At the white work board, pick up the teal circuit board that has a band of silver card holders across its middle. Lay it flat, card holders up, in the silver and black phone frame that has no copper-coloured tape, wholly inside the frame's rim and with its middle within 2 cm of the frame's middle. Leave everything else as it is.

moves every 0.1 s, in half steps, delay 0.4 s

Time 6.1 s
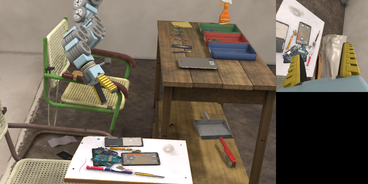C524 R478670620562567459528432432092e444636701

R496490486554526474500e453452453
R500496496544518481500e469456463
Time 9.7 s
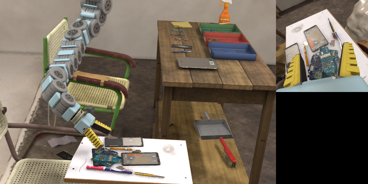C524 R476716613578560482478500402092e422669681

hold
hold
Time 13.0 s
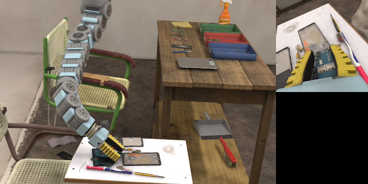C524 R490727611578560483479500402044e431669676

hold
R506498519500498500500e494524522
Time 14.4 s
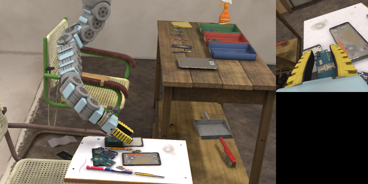C524 R501725640582557496496500400044e429674695

R502512519503498501500e493448483
R501516517e504456483
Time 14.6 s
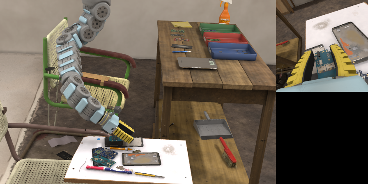C524 R502726643582557497497500400044e429674696

R506516513e511462484
R504518509e510476489
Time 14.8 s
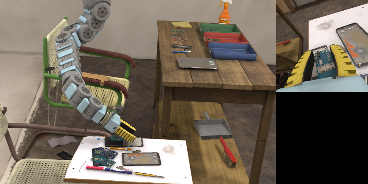C524 R504726645583556498498499400044e428669695

R500520504
R498514501
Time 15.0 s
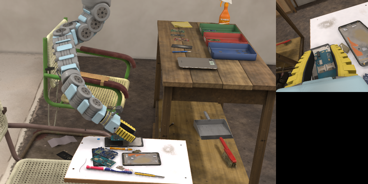C524 R504728647583556499499500400044e428665693

R500512500
R500508500
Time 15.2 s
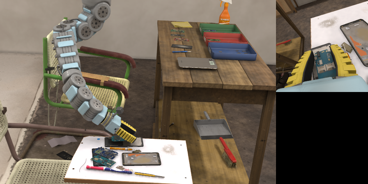C524 R504730649583556500499500400044e429662692

R500502500498502501500
R500500500
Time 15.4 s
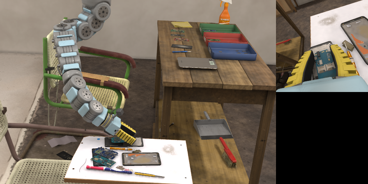C524 R504732649582557500499501400044e430663692

hold
R500500500500500500510
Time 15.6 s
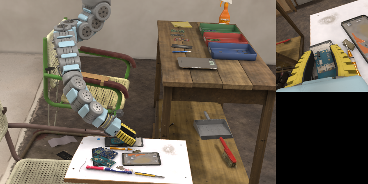C524 R504733649582557500499500400044e430664691

R500500500500500500508
hold
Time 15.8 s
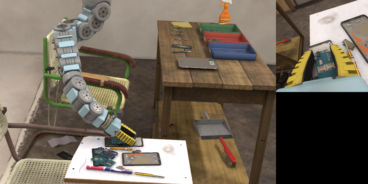C524 R504733649582557498498500400044e430664692

R500492500
R499480498502500499540
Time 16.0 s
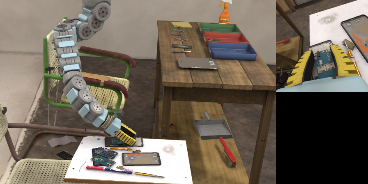C524 R504733649582557498498500400049e430664692

R497474499502498499540e503466492
R494474501500498500540e513448484
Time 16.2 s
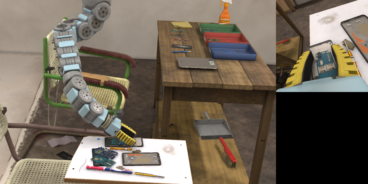C524 R504733649582557498498500400049e430664692

R492474497501500502529e519442483
R491474495e520446485
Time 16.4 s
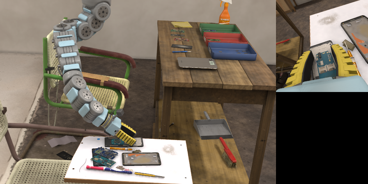C524 R504731649582557499498500400050e430662692

R494474496e522450486
R484464494e515446489
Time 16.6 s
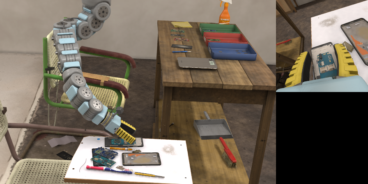C524 R504728649582557499499500400081e431657691

R467446488e499442492
R456446484e481454495
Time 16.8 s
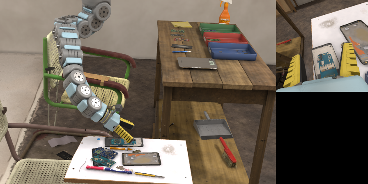C524 R503725648582557499498501400092e433651689

R461458484e471474498
R477474492e474490500
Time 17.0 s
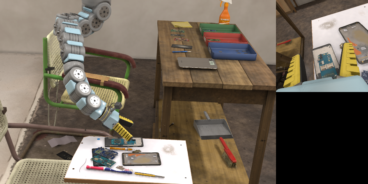C524 R501721648582557499498500400092e434645688

R491490500
hold
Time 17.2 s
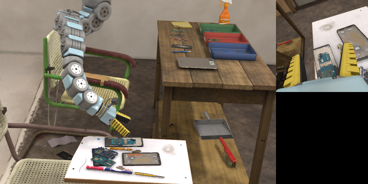C524 R496715646582557499498500400092e432640688

hold
hold
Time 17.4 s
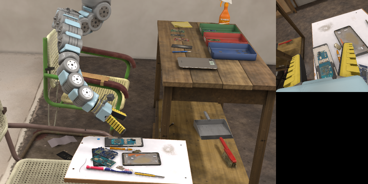C524 R493712645582558499498500400092e430638688

hold
hold
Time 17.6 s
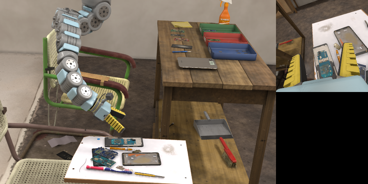C524 R493712645582557499499501400092e429638688

hold
hold
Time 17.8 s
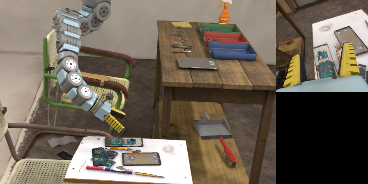C524 R493712645582557499499501400092e429638688

hold
hold
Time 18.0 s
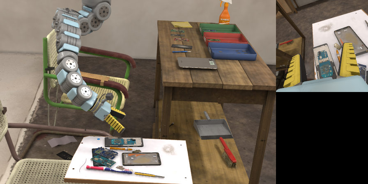C524 R493712645582557499499501400092e429638688

hold
hold
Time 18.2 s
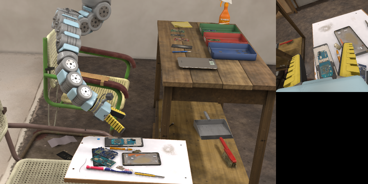C524 R493712645582557499499501400092e429638688

hold
hold
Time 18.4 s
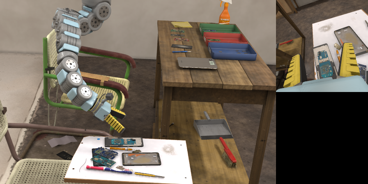C524 R493712645582557499499501400092e429638688

done
